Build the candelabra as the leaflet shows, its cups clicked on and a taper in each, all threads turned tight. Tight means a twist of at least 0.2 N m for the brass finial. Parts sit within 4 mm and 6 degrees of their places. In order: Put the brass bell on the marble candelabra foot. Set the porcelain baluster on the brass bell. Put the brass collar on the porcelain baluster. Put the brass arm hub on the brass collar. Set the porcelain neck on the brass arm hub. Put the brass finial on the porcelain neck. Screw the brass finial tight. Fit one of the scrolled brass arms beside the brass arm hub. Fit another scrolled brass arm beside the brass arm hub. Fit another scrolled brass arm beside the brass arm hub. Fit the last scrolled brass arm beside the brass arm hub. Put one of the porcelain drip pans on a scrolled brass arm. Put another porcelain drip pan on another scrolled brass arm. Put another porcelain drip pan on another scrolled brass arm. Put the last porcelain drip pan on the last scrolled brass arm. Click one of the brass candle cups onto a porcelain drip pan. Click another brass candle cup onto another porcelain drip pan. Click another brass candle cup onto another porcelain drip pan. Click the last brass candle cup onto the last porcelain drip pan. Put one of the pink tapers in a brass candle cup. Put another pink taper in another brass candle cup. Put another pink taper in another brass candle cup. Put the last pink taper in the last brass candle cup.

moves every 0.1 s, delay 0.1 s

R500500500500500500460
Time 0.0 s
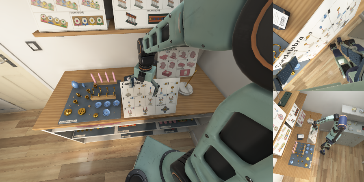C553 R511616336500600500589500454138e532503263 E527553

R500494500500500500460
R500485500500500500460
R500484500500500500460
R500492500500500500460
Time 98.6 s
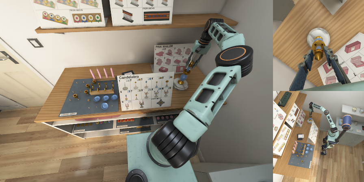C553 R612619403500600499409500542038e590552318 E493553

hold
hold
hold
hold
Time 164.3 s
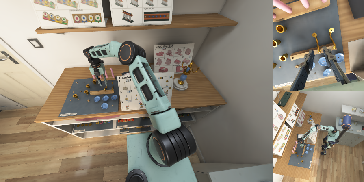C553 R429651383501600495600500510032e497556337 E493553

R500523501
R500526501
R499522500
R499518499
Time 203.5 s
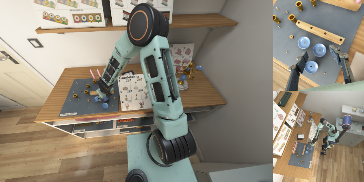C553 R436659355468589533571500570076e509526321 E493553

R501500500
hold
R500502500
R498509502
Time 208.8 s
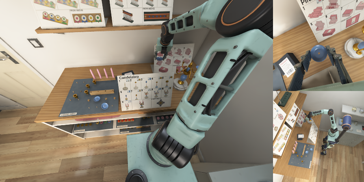C553 R552609415508590543599498486053e558514303 E493553

R552503512501508500500e519513507
R554504511500508500500e517513509
R552504512500508500500e516514511
R552504512500508499500e516516511
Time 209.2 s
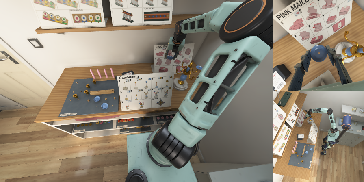C553 R575610420512590542597499474053e566520306 E493553

R552504512500508499500
R553504511500508499500
R550504511501508499500
R542503509501507499500
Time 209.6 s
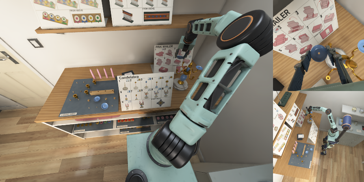C553 R598612425518590539593498463053e573528312 E493553

R530502506500505499500
R516501503
hold
hold
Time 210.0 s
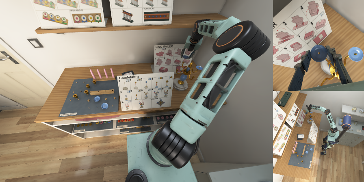C553 R609613427521590538590497457053e577535316 E493553

hold
R500509499
R500518498500500501500
R500519499501500501500
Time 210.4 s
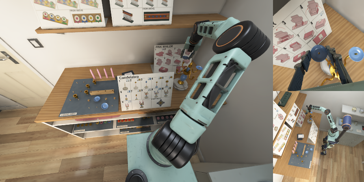C553 R609615427521590538590497457053e577535316 E493553

R501513499
R500509499
R500507499
hold
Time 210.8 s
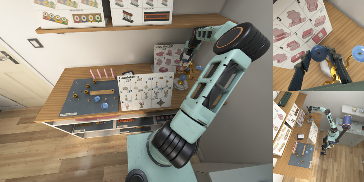C553 R609621426520590539590498457053e578536316 E493553

hold
Re503502500
hold
hold
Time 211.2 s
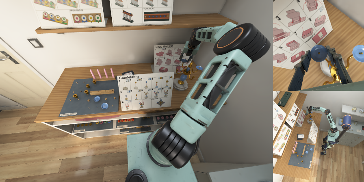C553 R609621426520590539590498457053e578536316 E493553

R499504500
R499507500
R500507500
R500504500500500500517
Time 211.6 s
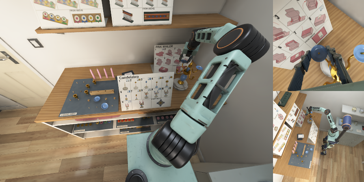C553 R609623426520590539590498457053e579536316 E493553

hold
hold
hold
hold
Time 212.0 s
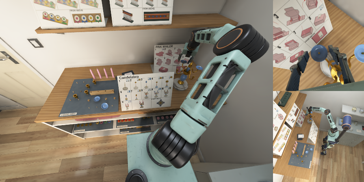C553 R609624426520590539590498457070e579537316 E493553

hold
R496488495500500500506
R490476490500499500500
R475472488499497500500
R462477489499494501500
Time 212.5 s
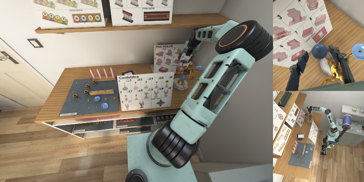C553 R607619424520590540591498458076e577533313 E493553

R453482493499493502500
R449485494498492502500e487485491
R447486494498492501500e488487492
R448487494499492501500
